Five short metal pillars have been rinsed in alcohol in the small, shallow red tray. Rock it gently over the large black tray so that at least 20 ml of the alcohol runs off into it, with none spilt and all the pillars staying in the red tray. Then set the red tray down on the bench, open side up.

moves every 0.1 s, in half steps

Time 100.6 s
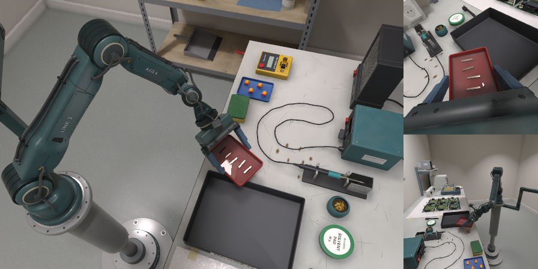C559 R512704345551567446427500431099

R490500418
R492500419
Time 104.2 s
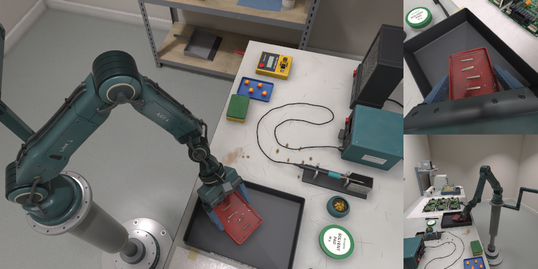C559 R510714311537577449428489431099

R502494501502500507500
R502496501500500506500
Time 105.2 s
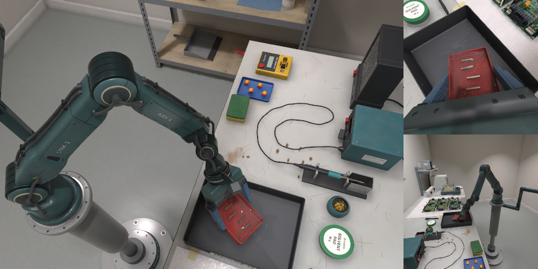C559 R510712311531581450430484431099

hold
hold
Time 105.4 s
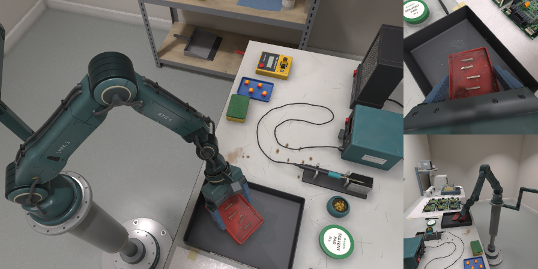C559 R510712311530581450430483431099

hold
hold
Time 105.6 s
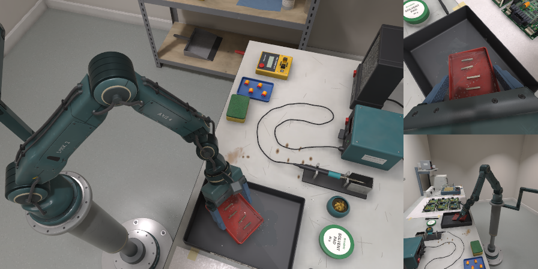C559 R510712311530581450430483431099

hold
hold
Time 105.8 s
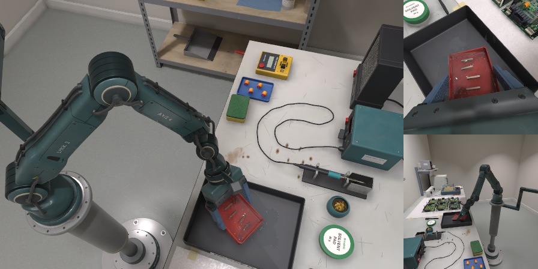C559 R510712311530581450430483431099

hold
hold
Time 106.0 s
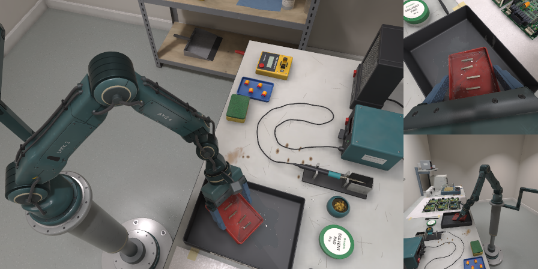C559 R510712311530581450430483431099

hold
hold
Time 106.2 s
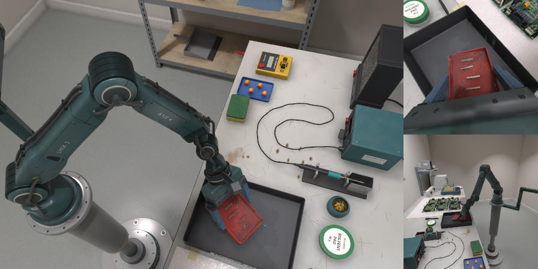C559 R510712311530581450430483431099

R500500500
R500502500501500498500
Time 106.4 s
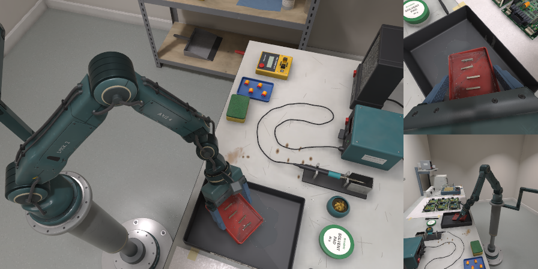C559 R510712311530581450430483431099

R500502500499500496500
R498502499498500493500
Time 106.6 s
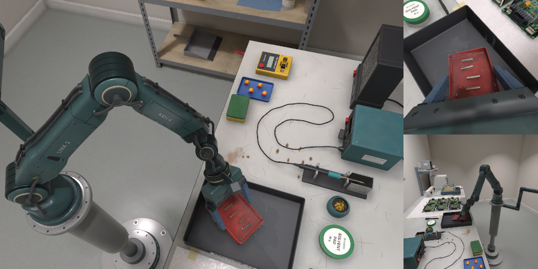C559 R510712311531581450430484431099

R498504501498500493500
R498506501498500491500
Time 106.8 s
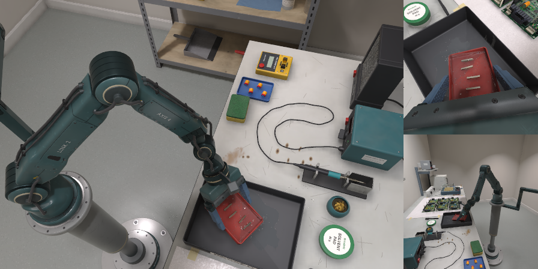C559 R510713311533580449429486431099

R498504499498500491500
R498504499498500491500
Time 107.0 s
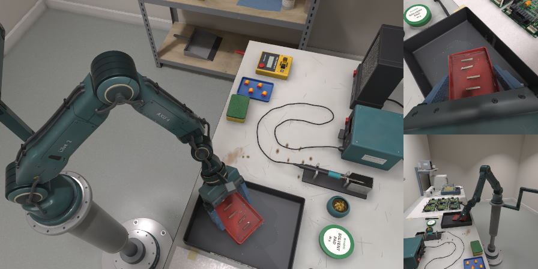C559 R510713311536578449429488431099

R498506501497500489500
R498504501497500489500
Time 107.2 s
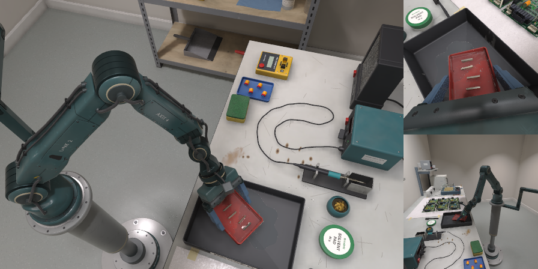C559 R510714311539576448428490431099

R496498501497500489500
R498488501499500489500
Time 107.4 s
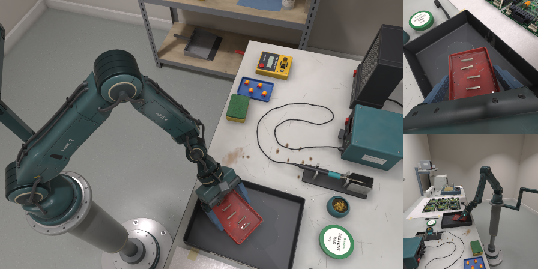C559 R509714311542574448428492431099

R498482501497500489500
R498476499496500491500
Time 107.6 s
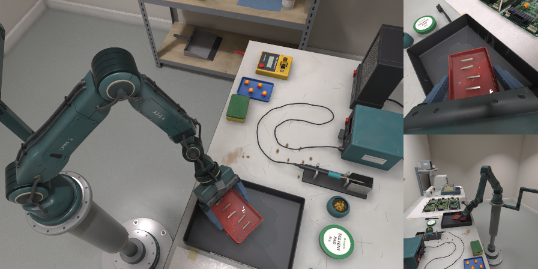C559 R509713311544573448428494431099

R498472499498500491500
R498470499498502491500
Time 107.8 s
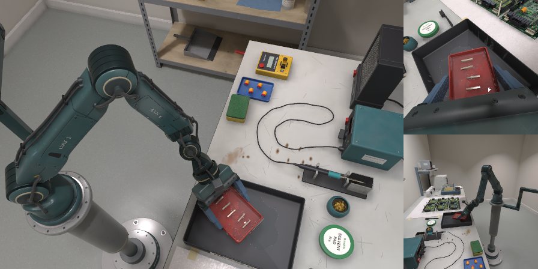C559 R509709311547570447428497431099

R500472500498500493500
R500478500497500495500
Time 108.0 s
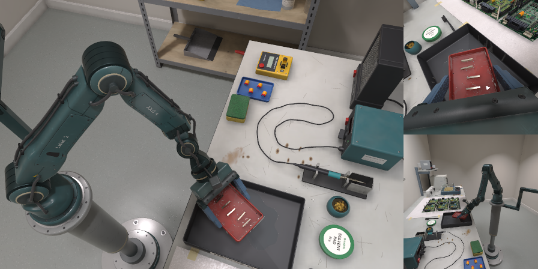C559 R509706311549569446427498431099

R500482500499500496500
R500490500499500496500
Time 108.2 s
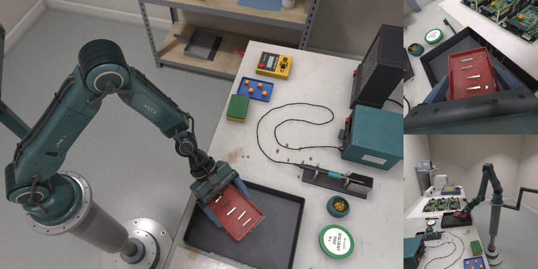C559 R509704311550567446427499431099

R500494500
hold
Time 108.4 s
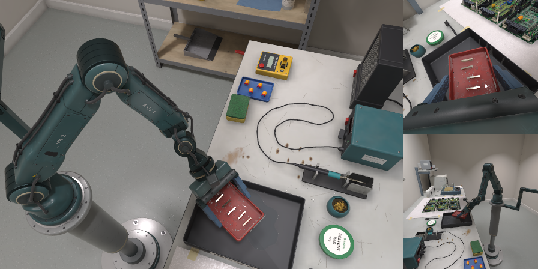C559 R509704311551567446427500431099

hold
hold
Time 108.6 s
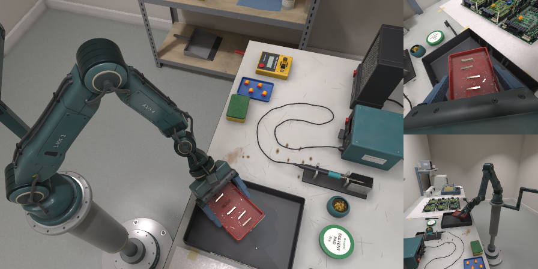C559 R509704311551567446427500431099

hold
hold
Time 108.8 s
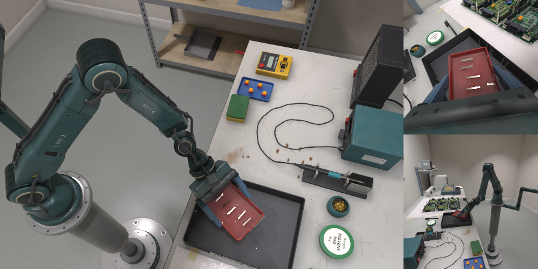C559 R509704311551567446427500431099

hold
hold
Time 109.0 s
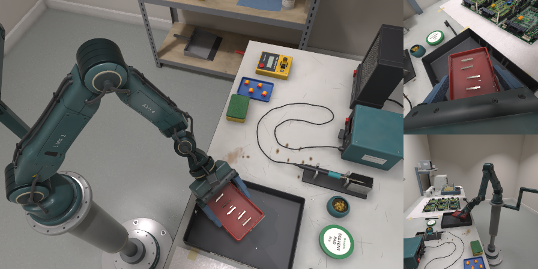C559 R509704311551567446427500431099

hold
hold
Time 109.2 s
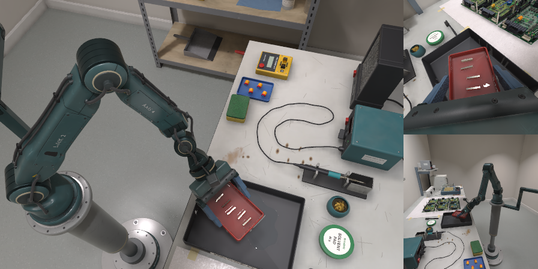C559 R509704311551567446427500431099

hold
hold
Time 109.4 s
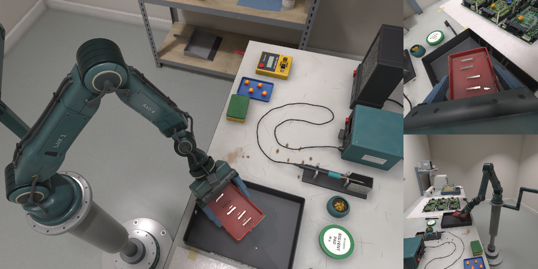C559 R509704311551567446427500431099

hold
hold
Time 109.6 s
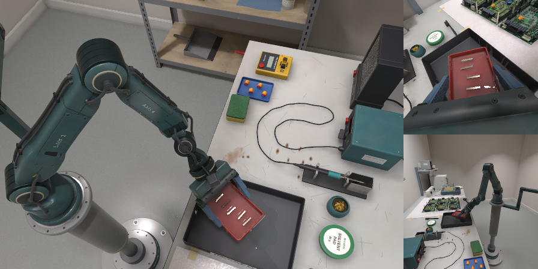C559 R509704311551567446427500431099

hold
hold
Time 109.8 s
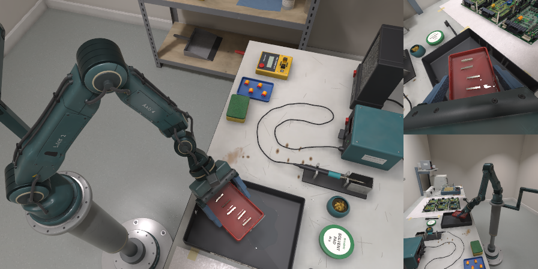C559 R509704311551567446427500431099

hold
hold
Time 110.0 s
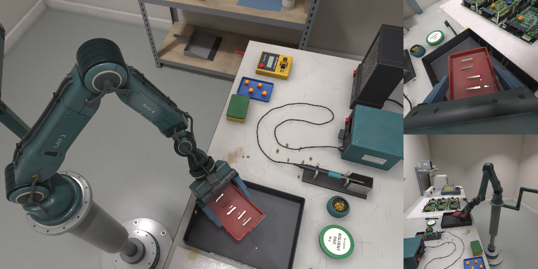C559 R509704311551567446427500431099

hold
hold
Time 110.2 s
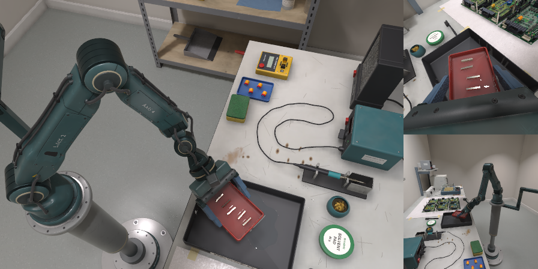C559 R509704311551567446427500431099

hold
hold
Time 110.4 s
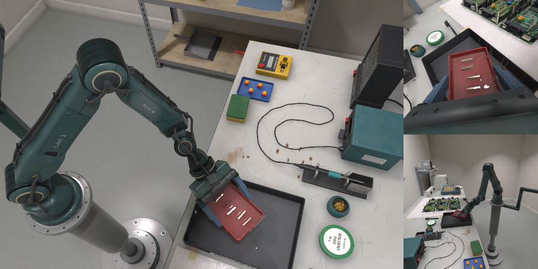C559 R509704311551567446427500431099

hold
hold
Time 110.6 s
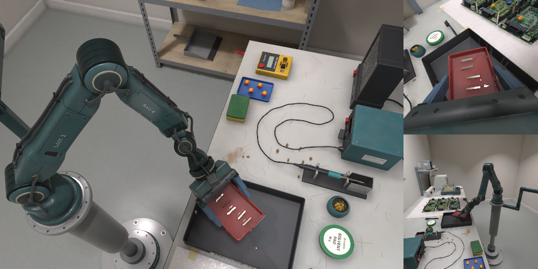C559 R509704311551567446427500431099

hold
R499500502
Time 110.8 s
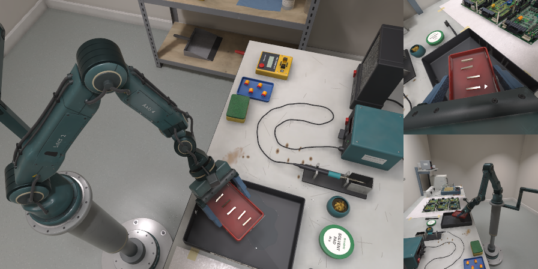C559 R509704311551567446427500431099

R499500504
R500500508
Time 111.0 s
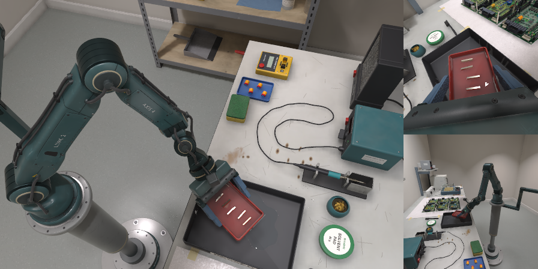C559 R509704311551567446427500431099

R502500515
R503500524
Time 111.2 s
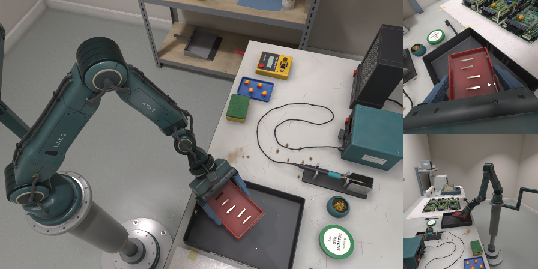C559 R509704312551567446427500431099

R505500535
R504500545
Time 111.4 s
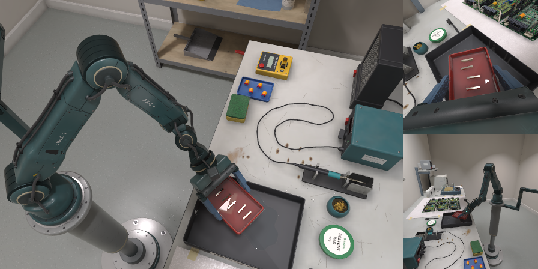C559 R509704316551567446427500431099

R505498554
R506498564
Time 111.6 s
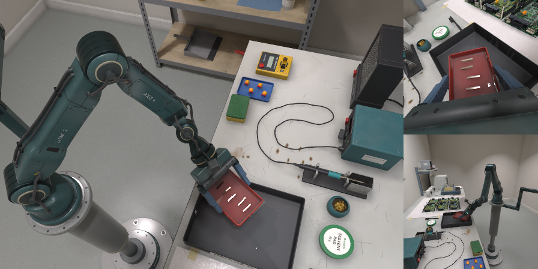C559 R510704320551567446427500431099

R509500571
R509500577
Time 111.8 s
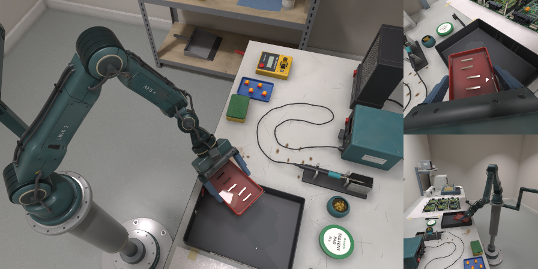C559 R510704329551567446427500431099

R508500579
R510500582
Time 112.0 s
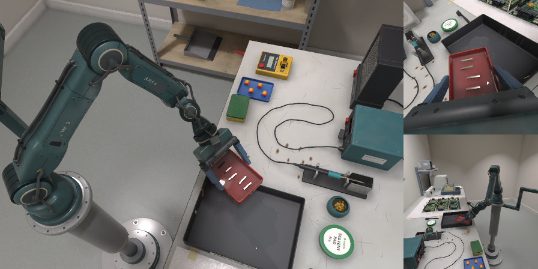C559 R511704338551567446427500431099

R510502582
R508506579
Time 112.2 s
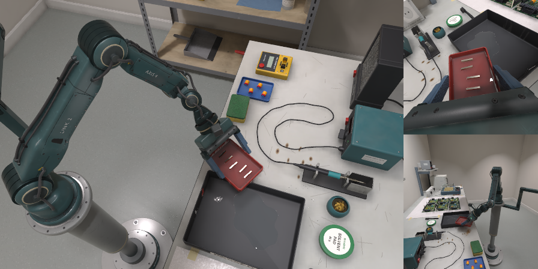C559 R512704346551567446427500431099

R508512573
R508518567
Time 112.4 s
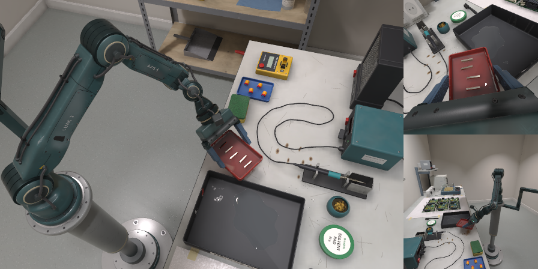C559 R513705354551567445427500431099

R506528558
R505536547
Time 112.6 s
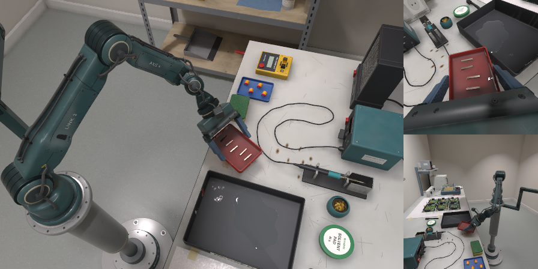C559 R513708361551567446427500431099

R505540539
R504542530
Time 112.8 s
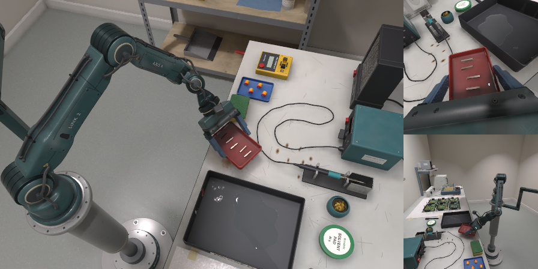C559 R514712365551567445427500431099

R503540520
R501532511
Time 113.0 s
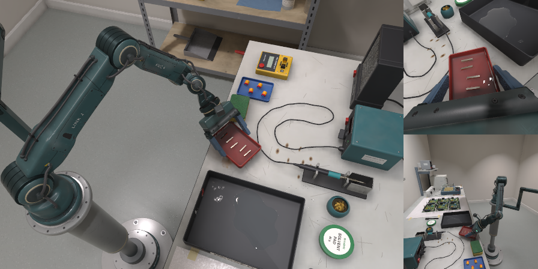C559 R514717367551567446427500431099

R501524504
R501514502
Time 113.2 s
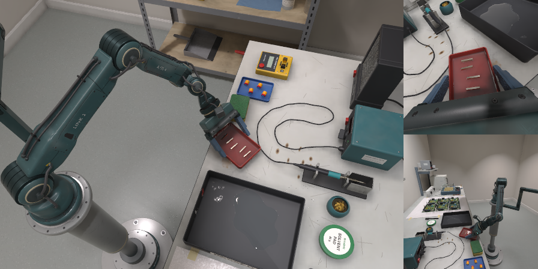C559 R514719368551567446427500431099

R500508500
R500502500
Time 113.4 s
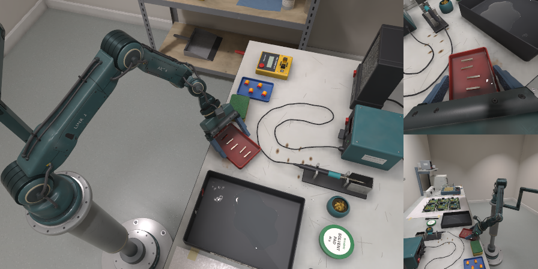C559 R514720368551567446427500431099

hold
hold
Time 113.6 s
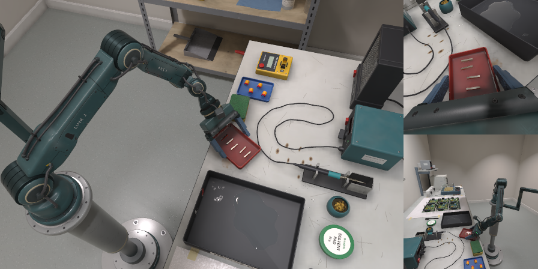C559 R514720368551567446427500431099

R500502500500500500511
hold
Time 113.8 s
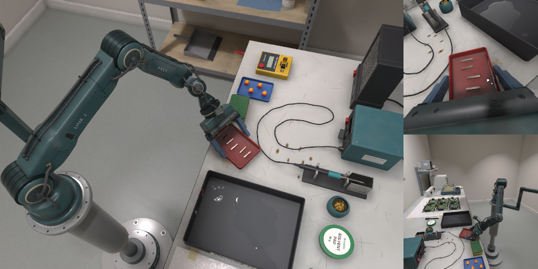C559 R514720368551567446427500431099

hold
hold
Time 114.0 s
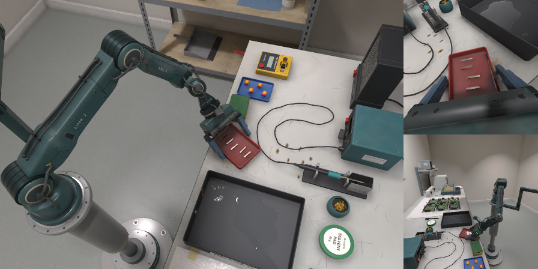C559 R514720368551567446427500431110

R498496499
R497490503
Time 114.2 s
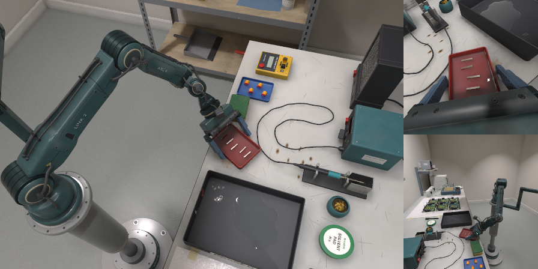C559 R514720368551567446427500431110

R493478508
R487464515
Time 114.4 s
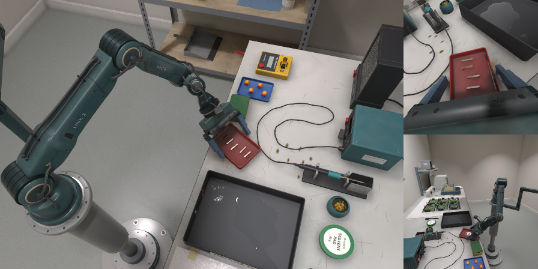C559 R514718369551567446427500431110

R479448521
R475436528
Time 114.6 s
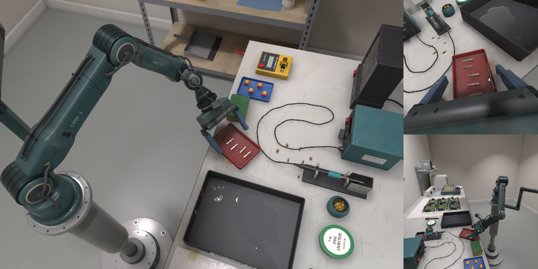C559 R512713371551567446427500431110

R470430531
R467428534
